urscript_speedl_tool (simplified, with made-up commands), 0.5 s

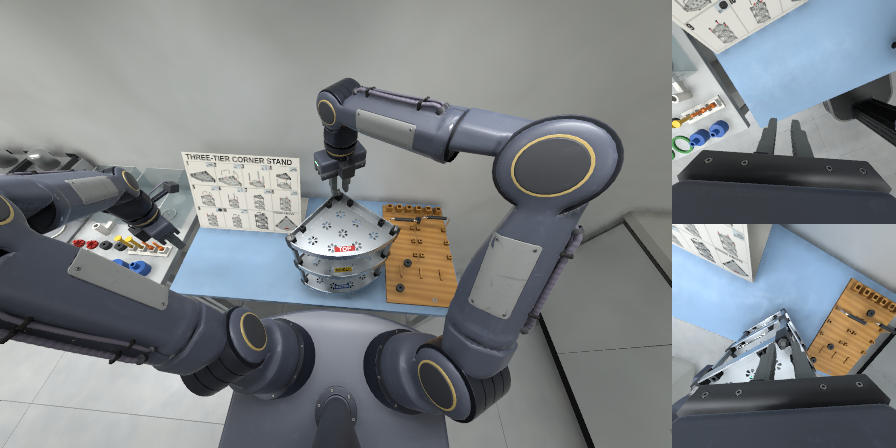R 10 442 402, 0 100 0, 90 0 43, 22. L -446 553 303, 0 100 0, 82 0 -57, 20. Base. Camera 784, 0 84 55, 100 0 0

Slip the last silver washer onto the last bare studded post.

right: speedl(in_tool([-0.124, 0.081, -0.098, 0.00, 0.00, -0.11]), a=5)
right: rq_move(204)
left: speedl(in_tool([0.000, 0.001, 0.000, 0.00, 0.00, 0.00]), a=5)
left: rq_move(210)
set_base([0.000, 0.000, 0.000])
